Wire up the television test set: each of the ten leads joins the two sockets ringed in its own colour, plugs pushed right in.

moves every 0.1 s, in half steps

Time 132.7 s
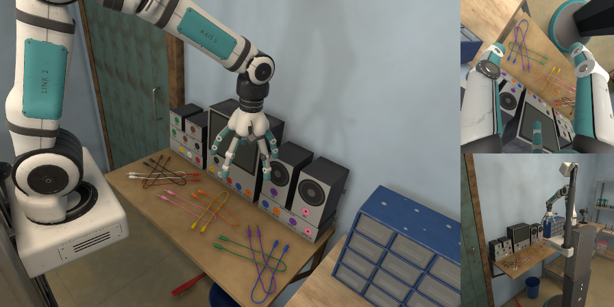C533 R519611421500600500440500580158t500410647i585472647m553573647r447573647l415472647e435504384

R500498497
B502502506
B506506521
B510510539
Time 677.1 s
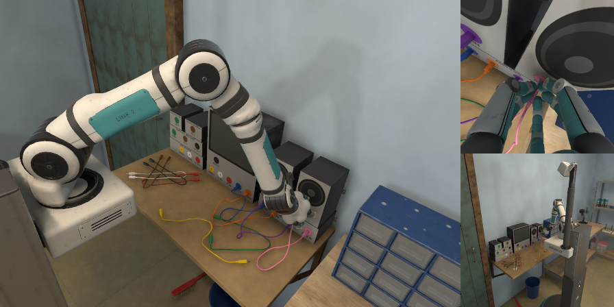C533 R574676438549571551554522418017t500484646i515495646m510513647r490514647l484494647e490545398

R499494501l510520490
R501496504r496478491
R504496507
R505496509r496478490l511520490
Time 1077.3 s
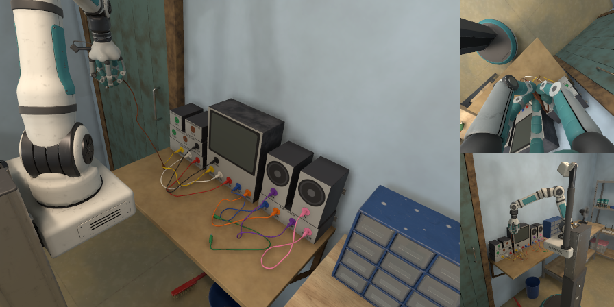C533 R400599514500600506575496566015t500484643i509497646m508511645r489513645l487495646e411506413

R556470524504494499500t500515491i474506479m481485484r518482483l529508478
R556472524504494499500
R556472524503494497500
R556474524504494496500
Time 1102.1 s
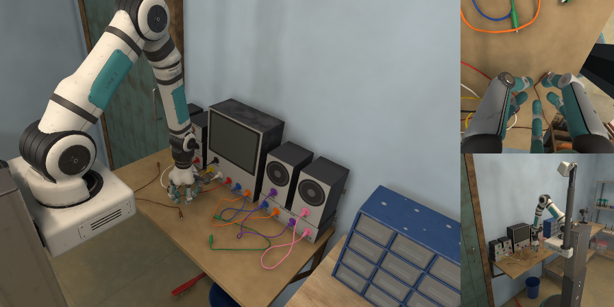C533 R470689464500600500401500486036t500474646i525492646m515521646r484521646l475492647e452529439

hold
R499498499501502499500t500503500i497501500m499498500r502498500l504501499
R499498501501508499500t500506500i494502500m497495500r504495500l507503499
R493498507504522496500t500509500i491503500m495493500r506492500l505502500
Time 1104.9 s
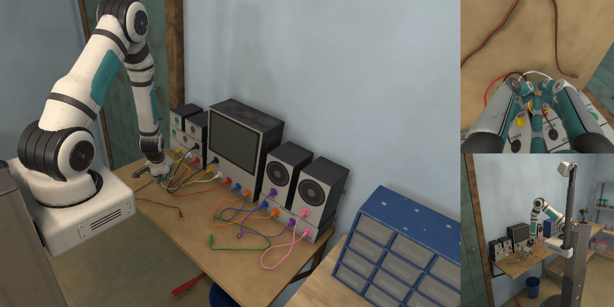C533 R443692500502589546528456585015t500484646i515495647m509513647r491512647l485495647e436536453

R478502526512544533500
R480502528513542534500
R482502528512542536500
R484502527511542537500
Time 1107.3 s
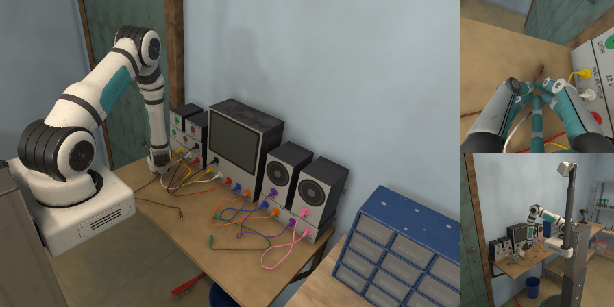C533 R435697524480570569597522506015t500484646i515495647m509513647r491512647l485495647e441553463

R493500521500502500500
R491500525
R491502525500502500500
R491502528
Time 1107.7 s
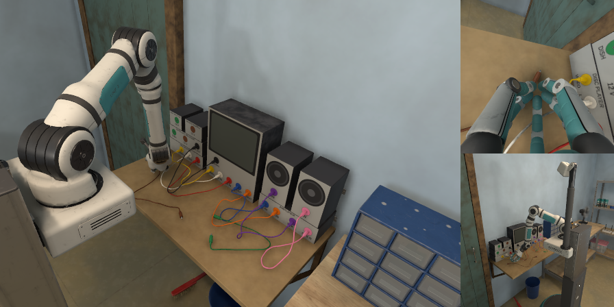C533 R432698530481570569597522505015t500484646i515495647m509513647r491512647l485495647e439554465

R490502530500502500500
R488504528
R490508527
R494508523
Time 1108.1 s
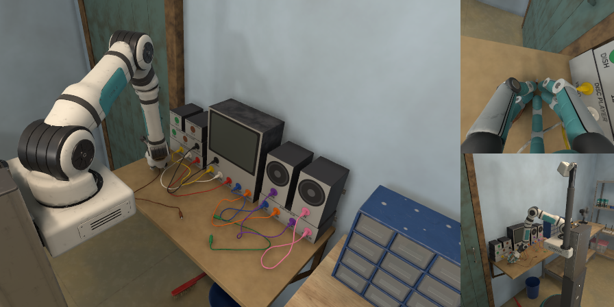C533 R430700537481570569597522504015t500484646i515495647m509513647r491512647l485495647e436557467

R494508517501502501500
R496510510
R497510506
R500512500501500499500
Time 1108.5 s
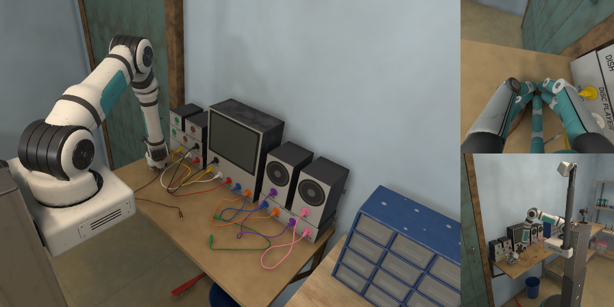C533 R429702539481569570597522504015t500484646i515495647m509513647r491512647l485495647e435560468

R500514497
R500514497
R500514497l499502500
R500512497r497499500
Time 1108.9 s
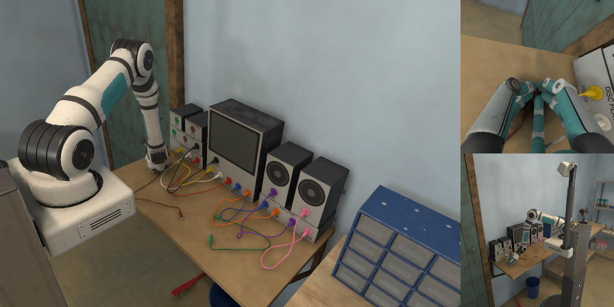C533 R429705539482569570597522504014t500484646i515495647m509513647r495513646l487492646e435563469

R500512497r495499501l497504501
hold
Rr493500502
R500506497r492500502l495505502
Rr491500502l494506502
Rr491500502
R500508497r490499503l493507503
R501510496r490499503
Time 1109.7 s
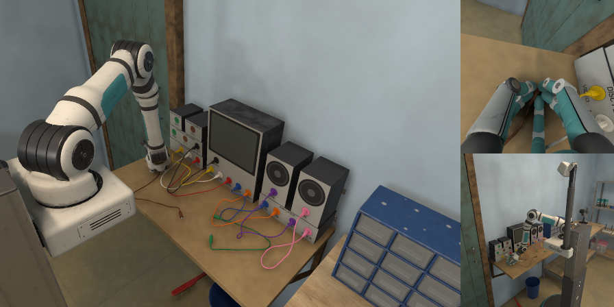C533 R429706539482569570597522504015t500484646i515495647m509513647r495514645l488492646e435564469

Rr489499503l492508503
R500510497r488498503
Rr487498503l491509503
Rl491510503
Rr486498503
Rr485498503l490511502
Rr484498503
R500504497r484497503l489512502
R499498496r483497503l489513503
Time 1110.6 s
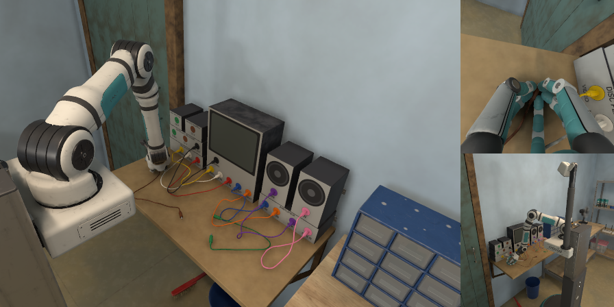C533 R429705540482569570597522504016t500484646i515495647m509513647r493514647l486492646e435564469

R500490494l490514502
R502482493497502500500r486496501
R503470492499510501500r489494499l495513499
R504458493500518500500r493492498l499511498
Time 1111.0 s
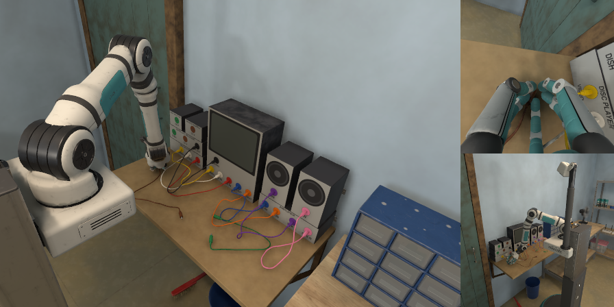C533 R430701539484570570597522500023t500484646i515495647m509513647r481518651l475497650e434559468

R509450497501528499500r498489496l504511496
R514450500501536499500r500487495l507511495
R518454502500540500500r502485494l509511494
R520458503500540500500r504485494l511511494
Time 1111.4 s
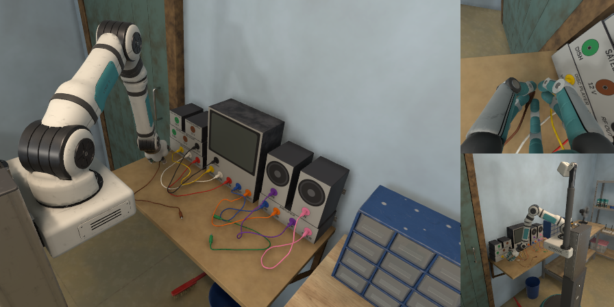C533 R433691540502569572594522476023t500484646i515495647m509513647r481518650l474498650e427550465

R521462505501540499500r505484493l513510493
R523464506501540499500r506483492l514510493
R523468506501538499500r506483492l513509493
R525468509501538499500r505483492l513509493
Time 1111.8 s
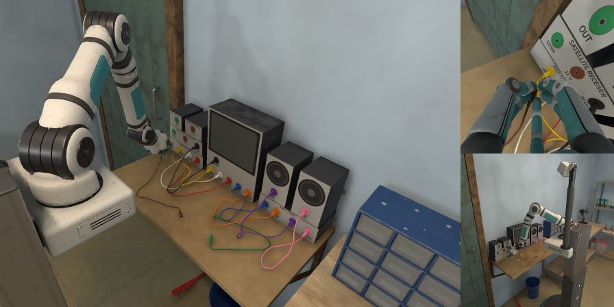C533 R439684541523569569583522450019t500484646i515495647m509513647r488516648l481495648e421545463

R528470512500538500500r504484492l511510493
R531472515500538500500r503484492l510511493
R532478519501536499500
R535484522501532499500r500484493
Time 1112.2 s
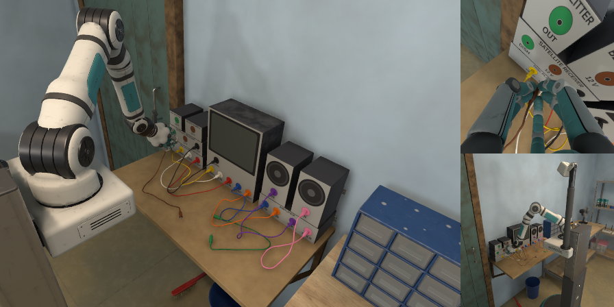C533 R446678545542568560566522429016t500484646i515495647m509513647r493514646l486493646e418544462

R533492523500526500500l507513494
R531496523500518500500
R520498515501510499500r498484494
R511498506l507514494
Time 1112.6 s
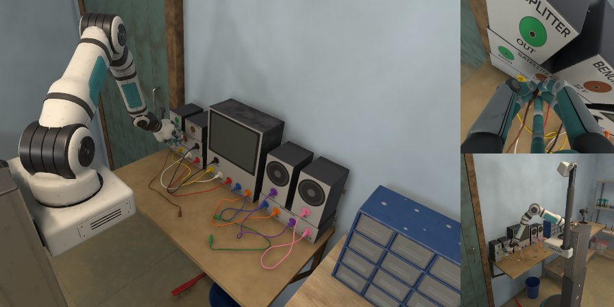C533 R452677550550568553555522420015t500484646i515495647m509513647r493514646l486493646e418547464

R503498500500502500500
Rr497483494l506514494
R500498497r497483493l506515494
hold
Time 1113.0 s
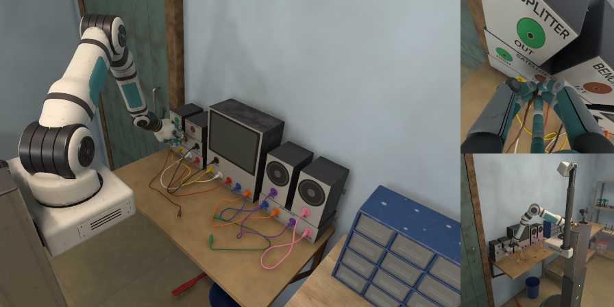C533 R453677551550568553555522419015t500484646i515495647m509513647r493514647l486493646e418547464

Rr496483493
Rl506516494
hold
Rr495483493
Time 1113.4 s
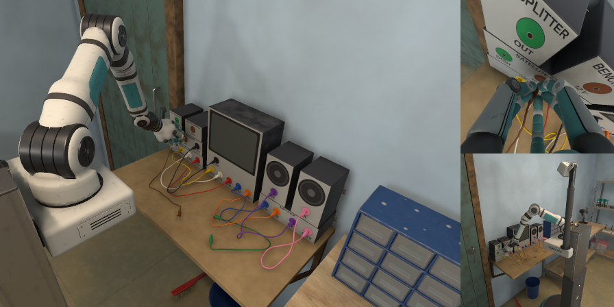C533 R453677551550568553555522419015t500484646i515495647m509513647r492513647l485493647e419547464

Rl506517493
hold
hold
Rr496482492l507517493
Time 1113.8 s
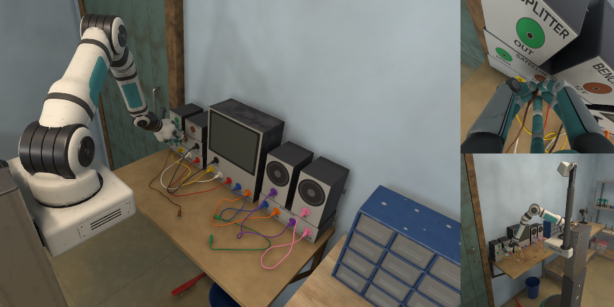C533 R453677551550568553555522419016t500484646i515495647m509513647r491514647l484494647e419547464

R501496499503500500500
R504496501506502497500r496481492l507518493
R507498502l507518492
R506498503501500499500
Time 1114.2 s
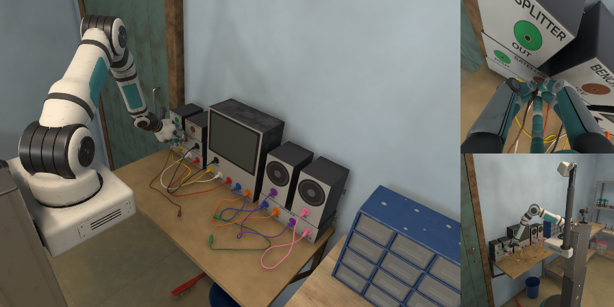C533 R454677552552566554554523419016t500484646i515495647m509513647r491514647l484494647e419548465

R507498502
R506498500r496480492l508518492
R504498501
Rr496480491l508519492
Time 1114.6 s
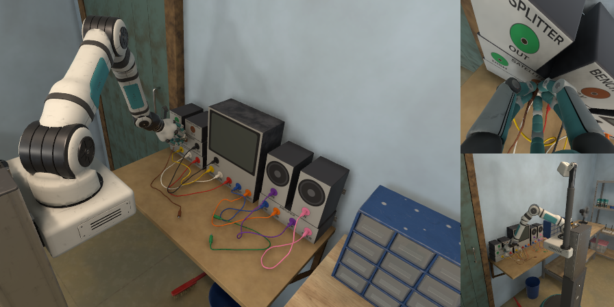C533 R455677553552566554555523419016t500484646i515495647m509513647r491514647l484494647e419549465

R501496499
R501496499r496479491
Rl509519492
Rl509519491
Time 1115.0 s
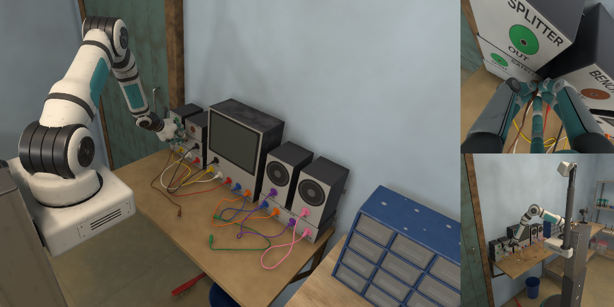C533 R455677553552566554555523419017t500484646i515495647m509513647r490514647l484494647e419549465

hold
Rr497478490l510520491
hold
Rl510520490
hold
R499498496r497477490
R496498493l511520490
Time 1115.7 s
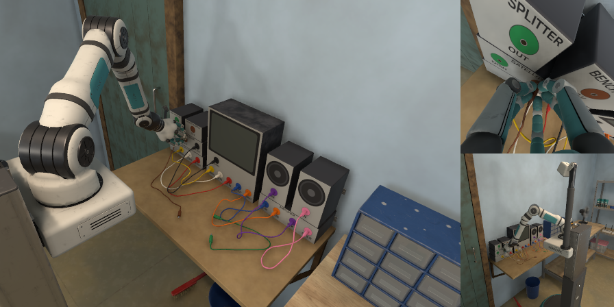C533 R455677553552566554555523419017t500484646i515495647m509513647r490514647l484494647e419549465

R493498490r497477489
R490498487
R493498487r497476489l511521489
hold
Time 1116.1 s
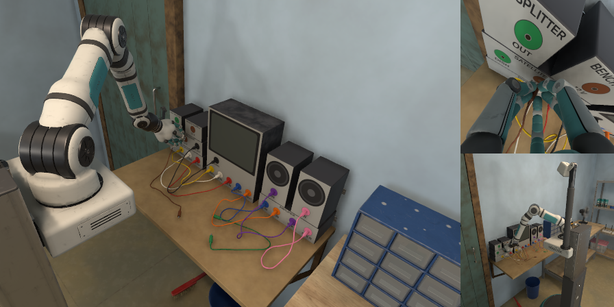C533 R453677551552566554555523420016t500484646i515495647m509513647r490514647l484494647e418548465

R500498497r498476489
hold
Rr498476488l512521489
Rr498475488
Rl512522488
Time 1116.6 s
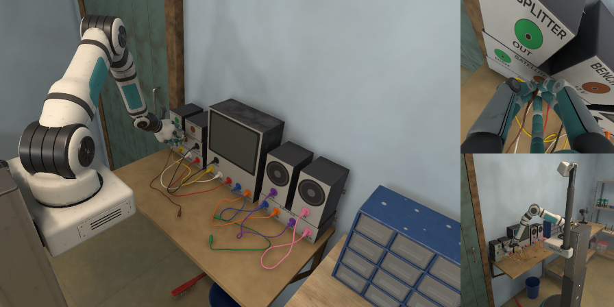C533 R453677551552566554555523420016t500484646i515495647m509513647r491514647l484494647e418548465

hold
hold
R504496499500506500500r498475487
R507496502500512500500l513522488
R506498503500510500500r498474487
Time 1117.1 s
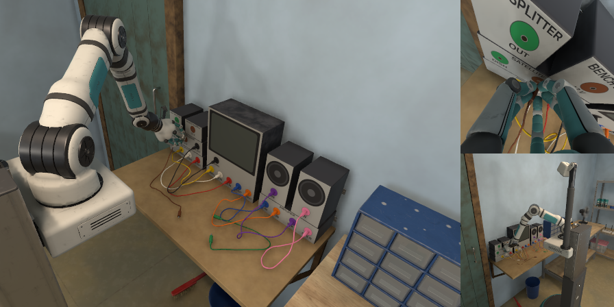C533 R454677551554566552551523417016t500484646i515495647m509513647r491514647l484494647e418548465

R506498500l513523487
R506496500
R504496501
R504496501
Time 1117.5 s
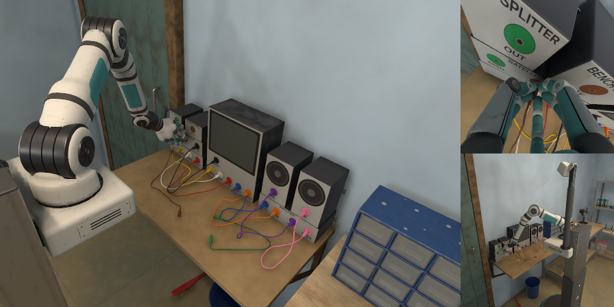C533 R455677552555566551550523416016t500484646i515495647m509513647r491514647l484494647e418549465

hold
R503496500r498473486
Rl514523486
R503498497
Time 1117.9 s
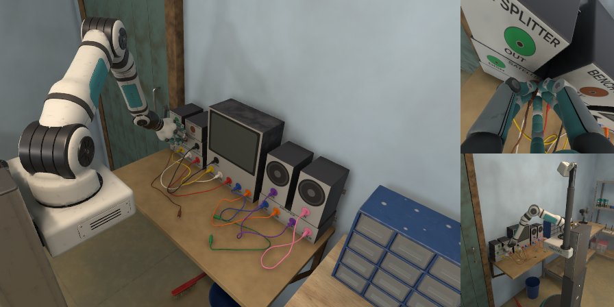C533 R455677553555567551550523416016t500484646i515495647m509513647r491514647l484494647e418549466

Rl514524486
Rr497473486
Rl515524485
hold
hold
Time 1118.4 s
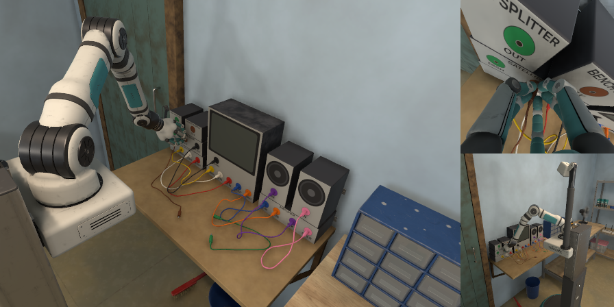C533 R455677553555567551550523416016t500484646i515495647m509513647r491514647l484494647e418549466

R503496497506500494500
R503496497510500487500r497472485l516524484
R500496497513500485500l517524484
R499496499514500486500
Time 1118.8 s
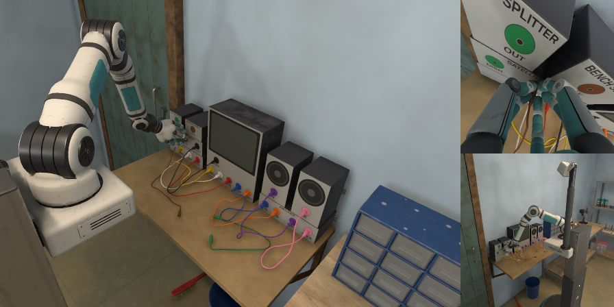C533 R455677552559560554551524418016t500484646i515495647m509513647r491514647l482495648e417551467

R500496500513500488500l519524483
R501494501510500490500
R503494503l520523482
R506494506l521522482
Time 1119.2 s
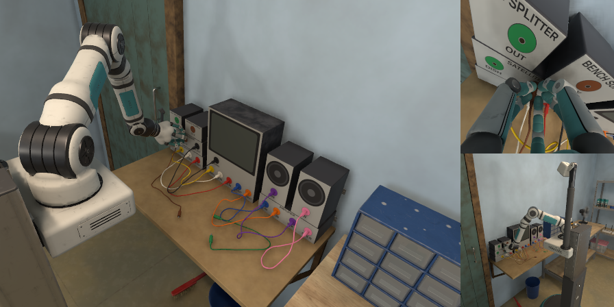C533 R455677552562553558553526419016t500484646i515495647m509513647r493514646l481497648e416554468

R507494507r495471485
R506498503r492500503l511501494
Rr494517512l502490502
Rr494520513l500488503
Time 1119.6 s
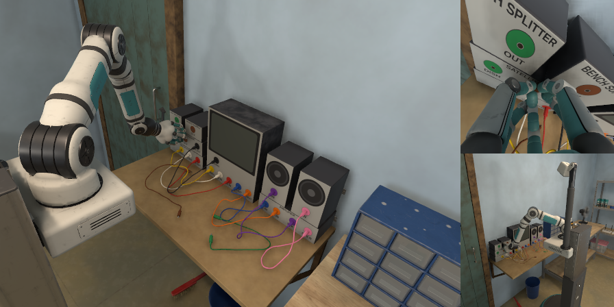C533 R456676554563552558553526419011t500484647i513496646m509513647r495494636l485507644e416554468

Ri503498501l500489502
R503498497r495512507
Ri504497502l502497499
hold
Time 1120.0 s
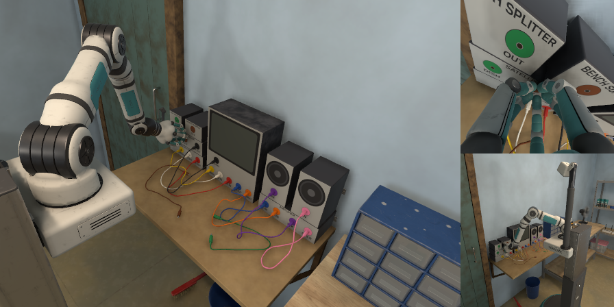C533 R456676554563552558553527419015t500484646i513496645m509513647r491512646l485496646e416554468

Ri505498503
Rr500501500
Rt500498500i508497503m501501499r499502500l498499500
R497498494t500495500i512495503m503504500r497505500l495498500
R490498487t500494500i515495503m504505500r496506500l494498500
R482496478i514495502
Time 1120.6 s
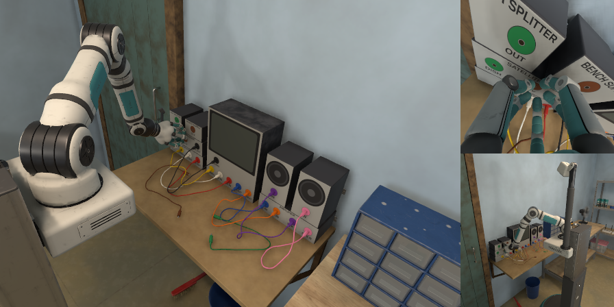C533 R455676552563552558553527419025t500479646i523492648m512516646r488516646l481494646e416554468

R478496471i510497501
R481492454496492507500i499501499
R488486436490484515500i494502499
R502490415485480525500
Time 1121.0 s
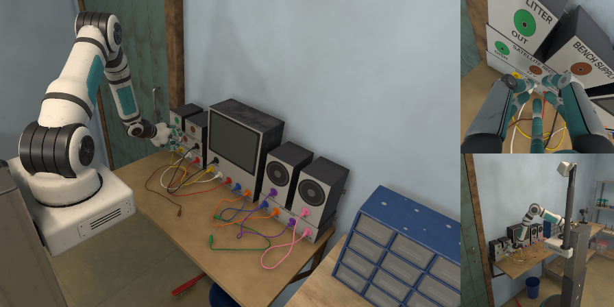C533 R451675541553559560557527423029t500478646i524492647m513518647r487518646l479493646e416546464

R512498400482482531500
R522504393480486534500
R525508393478490532500i499501500
R526512392477496531500
